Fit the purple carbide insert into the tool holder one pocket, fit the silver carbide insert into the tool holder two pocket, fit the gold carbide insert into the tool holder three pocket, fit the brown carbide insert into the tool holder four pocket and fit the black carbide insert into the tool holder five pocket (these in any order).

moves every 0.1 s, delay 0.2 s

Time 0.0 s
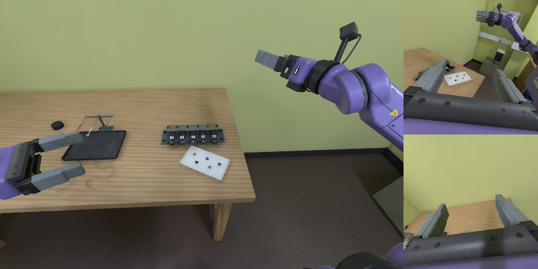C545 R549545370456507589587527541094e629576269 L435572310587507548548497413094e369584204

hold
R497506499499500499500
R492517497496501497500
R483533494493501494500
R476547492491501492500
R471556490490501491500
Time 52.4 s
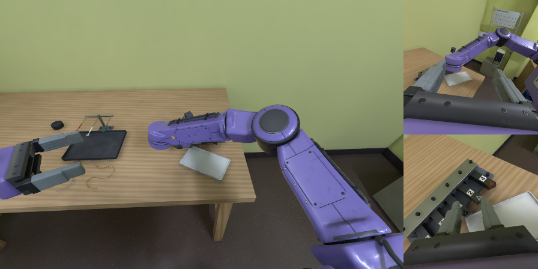C545 R496629377547565560579500439059e545562318 L435572310587507548548497412094e369584204

R519483462501482500500
R519484461500482499500
R519485462500483499500
R516487468500485499500
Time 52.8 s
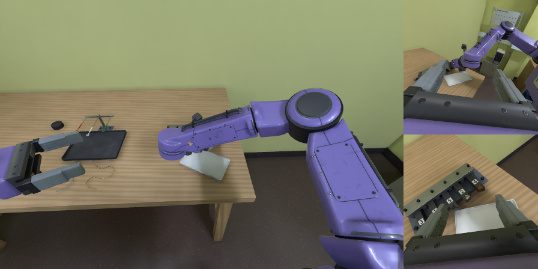C545 R502622364533564570590501457094e560553318 L435572310587507548548497412094e369584204

R512491475500487499500
R507495485
R503498493500496500500
R501499498500499500500
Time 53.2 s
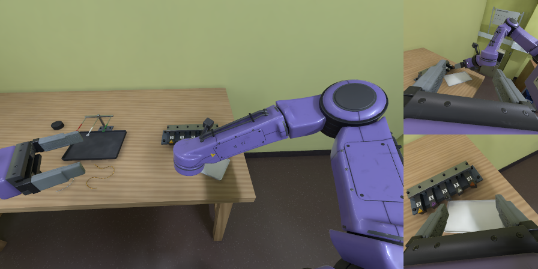C545 R506619355521563574596500473094e571549315 L435572310587507548548497412094e369584204

R500500500
hold
hold
hold
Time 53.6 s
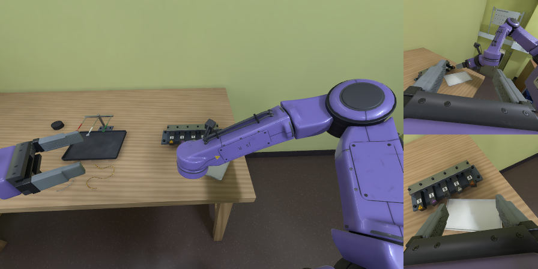C545 R507618354520563575596500474094e572548315 L435572310587507548548497413094e369584204

hold
hold
hold
hold
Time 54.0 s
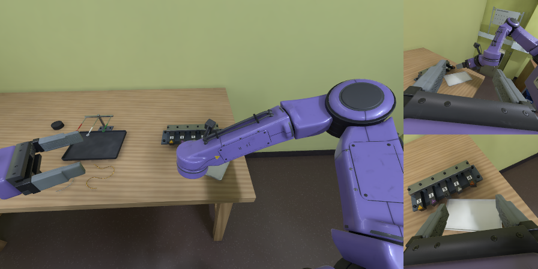C545 R507618354520563575596500473094e572548315 L435572310587507548548497413094e369584204

hold
hold
hold
hold
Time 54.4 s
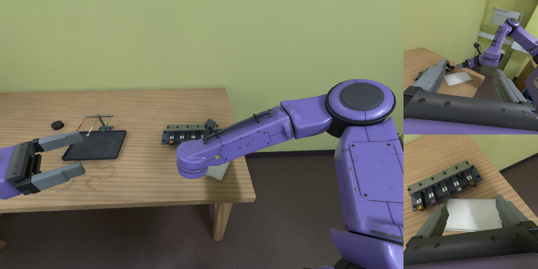C545 R507618354520563575596500473094e572548315 L435572310587507548548497413094e369584204

done
